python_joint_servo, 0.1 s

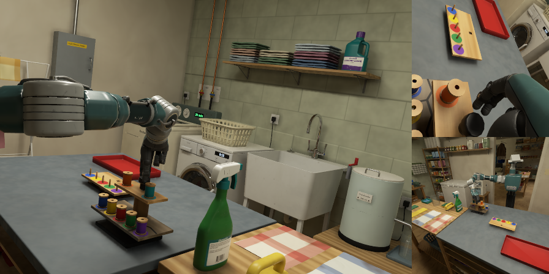R joints 115 65 -115 88 123 -59 -41, 565 -287 170, -1 0 -100, 59 81 -1, 37, tips 16 21 124, 24 73 126, 7 73 125, -10 40 60, -22 40 53. Torso joints 678. Base. Camera -45 -1072 454, 72 68 -15, 69 -71 15
arm.servo_j([1.999, 1.139, -2.008, 1.530, 2.148, -1.023, -0.708])
arm.gripper.move(0.037)
arm.move_thumb(0.016, 0.021, 0.124)
arm.move_index(0.024, 0.073, 0.126)
arm.move_middle(0.007, 0.073, 0.125)
arm.move_ring(-0.010, 0.040, 0.060)
arm.move_little(-0.022, 0.040, 0.053)
torso.move(0.678)
base.move(0.000, 0.000, 0.000)

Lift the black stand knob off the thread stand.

arm.servo_j([2.127, 1.182, -2.135, 1.706, 1.841, -0.866, -0.120])
arm.gripper.move(0.038)
arm.move_ring(-0.010, 0.040, 0.062)
arm.move_little(-0.021, 0.039, 0.057)
